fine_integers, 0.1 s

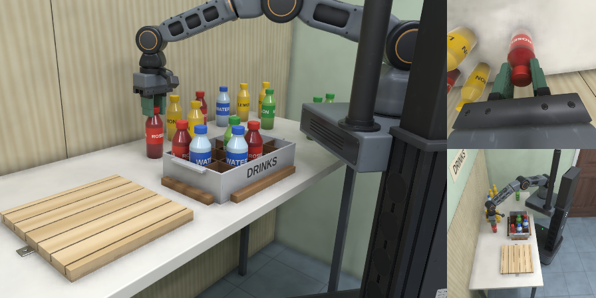R 265 592 134, 0 0 -100, -61 79 0, 29. Base. Camera -778 630 388, 92 -21 -33, -21 -98 4
26483,59232,13445,-10078,29725,19,2904,0,0,0

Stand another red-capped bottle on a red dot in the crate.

26483,59248,13776,-10064,29718,52,0,17,0,5
